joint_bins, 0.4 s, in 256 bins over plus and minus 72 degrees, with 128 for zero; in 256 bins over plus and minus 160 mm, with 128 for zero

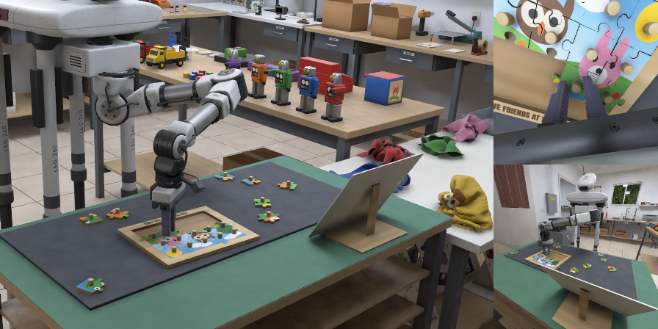R joints -30 106 98 112 78 77 -103, 657 -196 34, 0 0 -100, 40 -92 0, 21. Torso joints 619. Base. Camera 1732 -1289 750, -57 75 -33, 78 62 5

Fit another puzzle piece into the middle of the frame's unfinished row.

128 129 126 128 126 129 128 70 128 128 128 128
